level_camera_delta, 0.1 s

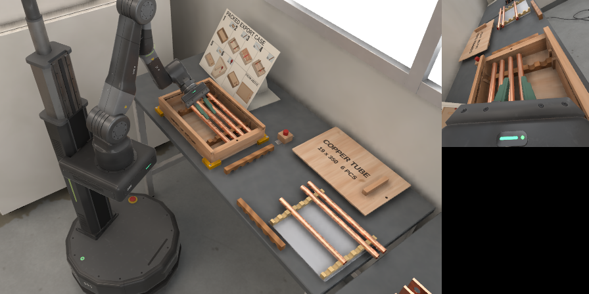R -15 1134 1328, 63 54 -56, -77 34 -54, 25. Base. Camera 1225, 2 70 71, 100 -3 0

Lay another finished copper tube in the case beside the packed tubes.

R537493461499500501500 B500500500
